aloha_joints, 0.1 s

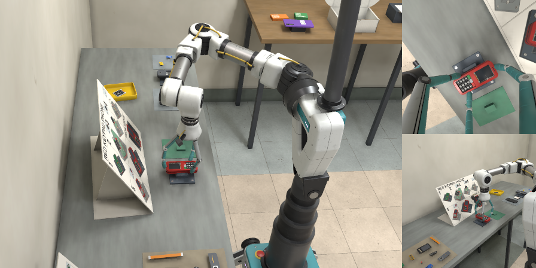R joints 101 46 -97 116 -87 86 -47, 424 -113 44, 0 0 -100, 47 -88 0, 82, tips 0 -31 200, 67 39 199, -29 18 200. Torso joints 294. Camera 666 1150 1266, -17 -75 -64, -98 16 7
[1.761, 0.797, -1.687, 2.033, -1.522, 1.505, -0.826, 0.47, 0.000, -0.031, 0.200, 0.067, 0.039, 0.199, -0.029, 0.018, 0.200, 0.294]

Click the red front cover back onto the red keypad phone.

[1.755, 0.796, -1.690, 2.031, -1.529, 1.501, -0.826, 0.38, 0.000, -0.020, 0.198, 0.057, 0.032, 0.201, -0.020, 0.010, 0.198, 0.294]
